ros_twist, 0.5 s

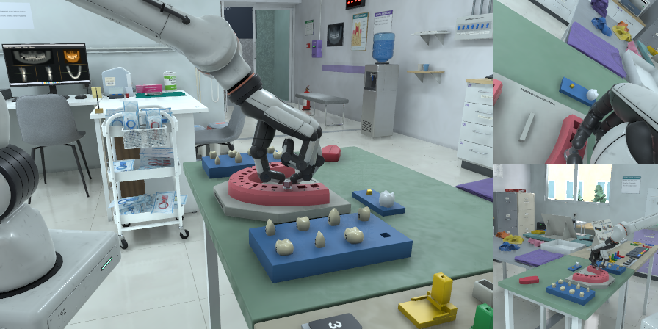R 565 139 56, 0 0 -100, 99 17 0, 0, tips 25 51 154, 26 82 157, 10 64 89, -14 61 80, -31 60 73. Base. Camera 571 -543 301, -12 95 -28, 99 12 -2

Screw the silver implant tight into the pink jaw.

twist: {linear: {x: -0.003, y: -0.001, z: 0.000}, angular: {x: -0.01, y: 0.00, z: -0.76}}
gripper: {position: 0.000}
thumb: {thumb_x: 0.000, thumb_y: 0.000, thumb_z: 0.000}
index: {index_x: 0.000, index_y: 0.000, index_z: 0.000}
middle: {middle_x: 0.000, middle_y: 0.000, middle_z: 0.000}
ring: {ring_x: 0.000, ring_y: 0.000, ring_z: 0.000}
little: {little_x: 0.000, little_y: 0.000, little_z: 0.000}
cmd_vel: {linear: {x: 0.000, y: 0.000}, angular: {z: 0.000}}
